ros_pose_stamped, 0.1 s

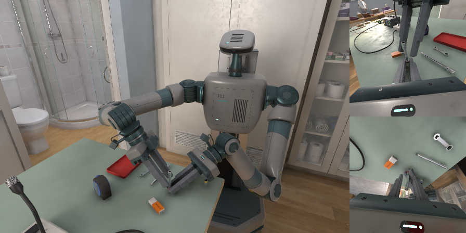R 618 -180 860, -4 53 -84, -100 -5 1, 34. L 613 -165 818, 61 -65 -45, -73 -68 0, 14. Camera 1120 13 1334, -87 -28 -41, -30 95 -1
right_pose: {position: {x: 0.6177, y: -0.1797, z: 0.8597}, orientation: {x: -0.695, y: 0.663, z: 0.206, w: 0.188}}
right_gripper: {position: 0.0340}
left_pose: {position: {x: 0.6127, y: -0.1649, z: 0.8176}, orientation: {x: 0.782, y: -0.340, z: 0.479, w: 0.210}}
left_gripper: {position: 0.0136}

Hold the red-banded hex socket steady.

right_pose: {position: {x: 0.6174, y: -0.1799, z: 0.8590}, orientation: {x: -0.695, y: 0.663, z: 0.206, w: 0.189}}
left_pose: {position: {x: 0.6129, y: -0.1649, z: 0.8172}, orientation: {x: 0.782, y: -0.340, z: 0.479, w: 0.210}}
left_gripper: {position: 0.0000}
